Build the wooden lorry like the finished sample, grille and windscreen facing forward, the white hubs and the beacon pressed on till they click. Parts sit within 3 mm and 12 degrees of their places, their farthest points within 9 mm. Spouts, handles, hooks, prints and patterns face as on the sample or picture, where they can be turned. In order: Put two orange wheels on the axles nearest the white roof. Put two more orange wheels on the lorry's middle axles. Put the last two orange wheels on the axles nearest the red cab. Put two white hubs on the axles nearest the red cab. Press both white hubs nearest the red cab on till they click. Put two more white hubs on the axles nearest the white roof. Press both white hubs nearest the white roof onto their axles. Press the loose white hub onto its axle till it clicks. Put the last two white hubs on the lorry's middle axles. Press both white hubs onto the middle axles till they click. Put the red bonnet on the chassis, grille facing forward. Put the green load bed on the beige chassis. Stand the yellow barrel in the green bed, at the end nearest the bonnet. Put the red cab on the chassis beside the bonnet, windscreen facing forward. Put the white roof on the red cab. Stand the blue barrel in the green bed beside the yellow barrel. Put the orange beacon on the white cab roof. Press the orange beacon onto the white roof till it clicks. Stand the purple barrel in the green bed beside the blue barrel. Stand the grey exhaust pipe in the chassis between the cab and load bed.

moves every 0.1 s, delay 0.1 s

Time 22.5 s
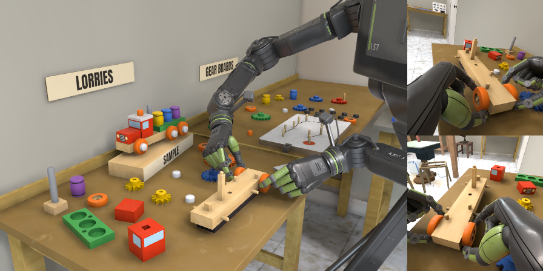C519 R515601468543579457444486419026t514519624i515574625m506545563r490543556l478541551e544541569 L535601456426559533555524580025t515481624i515426625m506455563r490457556l478458551e620573394

Rt501504500i500497500 Lt500497500i500503500
Rt500499500i500501500 Lt500501500i500499500
Rt500497500i500503500 Lt500503500i500497500
Rt500495500i500504500 Lt500505500i500495500
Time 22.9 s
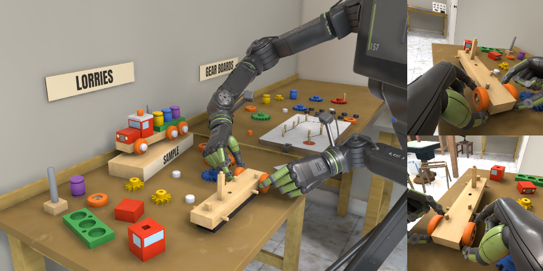C519 R515601468543579457444486419028t514517625i515576625m506545563r490543556l478541551e544541569 L535601456426559533555524580028t515482624i514424625m506455563r490457556l478458551e620573394

Rt500495500i500505500m500499504r500500503l501498502
Rt500497500m500500506r500498506l501498505 Lt500503500m500501504r500501502l500501501
Rm500500506r500499503l501498505 Lm500501506r500502506l501502505
R501498500m500500506r500498505 Lm500500506r500501505l500501504
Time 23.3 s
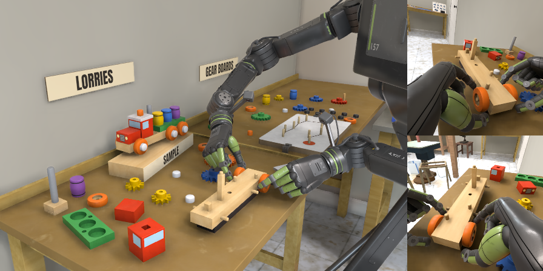C519 R515601468543579457444486419035t514513625i515581625m506544568r490542560l479539554e544541569 L535601456426559533555524580034t514487624i514420625m506456565r490458557l478459551e620573394

R498494503m500499505l500500502 L507494498m500500506r500501503l500500504
R495488507r500498503l500500502 L513488494500501500500m500500505r500500502l501501504
R493481514503503503500t501500500m500500502r500500502 L512480489497504494500m500501504r500500502l501501504
R493477520506505507500r500500502l500500502e493464520 L507472486493507488500r500500502e492480474
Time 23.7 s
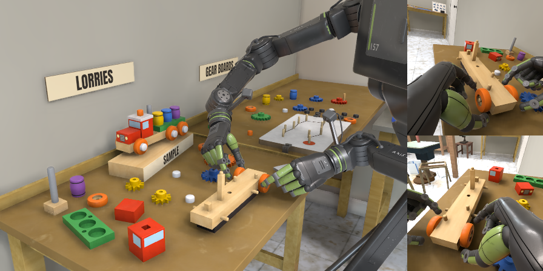C519 R514598470542580457443486419035t514513625i515581625m506543573r490540564l479539557e543537572 L538598454428560534556524579034t514487624i514420625m506456572r490459562l478461557e622570390

R495480523507507508500 L500472487491508487500r500500502e484478477
R499487524508507507500e497460518 L493478490491508488500m500500501r500500502e481481484
R502490524508507507500e498461514 L489481492492507489500r500500502
R503491524508506507500e499461511 L489482492492507490500
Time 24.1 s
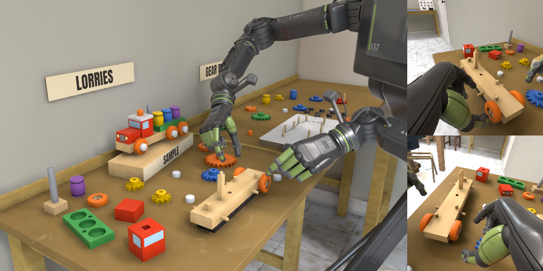C519 R511591480528588463437488424035t515512625i515581625m506544574r490541566l478539559e541518580 L537588449444577532569521569033t514487624i514420625m506457574r490459565l479461559e614562382

R504491522507505507500e502471510 L490483493492507491500r500501501
R505493519506505506500 L490485494493506492500
R504495518506505505500 L490486495493505493500
R503495519507506505500 L490487495492505493500
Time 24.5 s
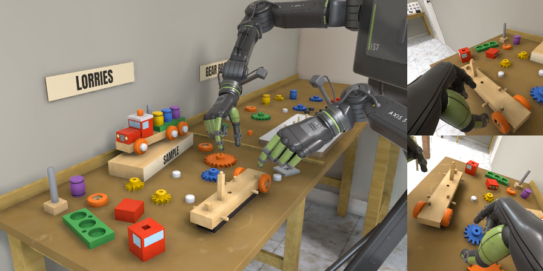C519 R512588490516594470432489428035t515512625i515581625m506544574r490541566l478539559e545513587 L533582445458587528578519559034t514487624i514420625m506457574r490460566l479461559e606555379

R503494520508506506500 L489485495492506492500
R505494530511508509500 L482480492487510490500
R507492541515511511500 L475474489482513487500
R507491546517512512500 L473472489480514487500
